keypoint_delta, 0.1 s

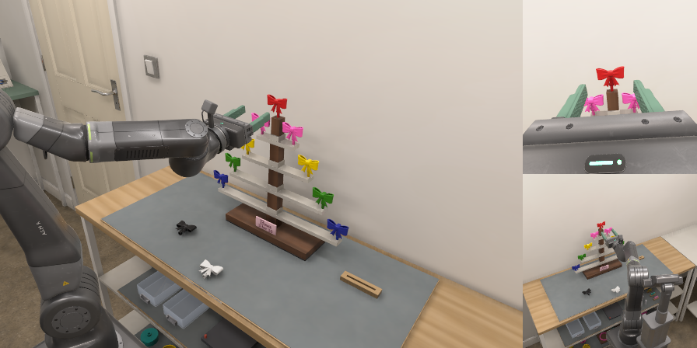R -15 334 936, 62 -17 76, 77 0 -63, 72. Base. Camera 773, 1 48 88, 100 -2 0

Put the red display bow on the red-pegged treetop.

R498500497500501500500501500 B500500500
